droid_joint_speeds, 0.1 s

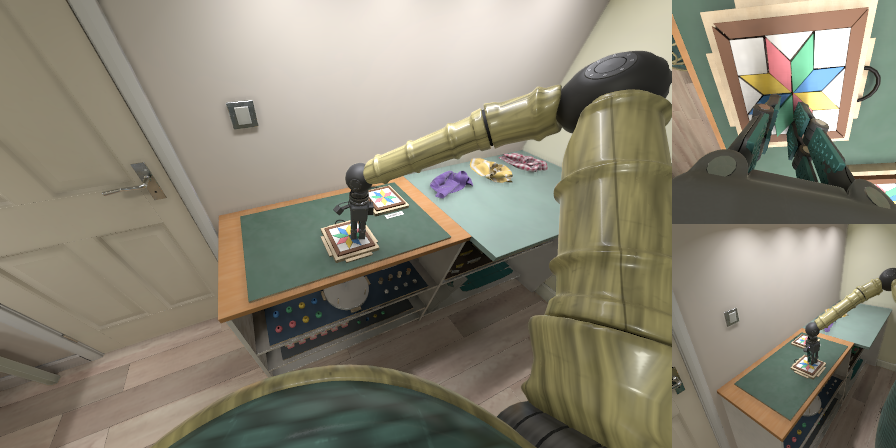R joints 122 34 41 110 -72 -58 -22, 702 -176 56, 0 -4 -100, 99 -15 0, 21. Torso joints 588. Base. Camera 132 -12 643, 73 -10 -68, -14 -99 0

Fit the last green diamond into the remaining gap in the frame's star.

[-0.02, 0.06, 0.02, 0.00, 0.03, 0.04, -0.08, 0.85, 0.000, 0.000, 0.000, 0.00]
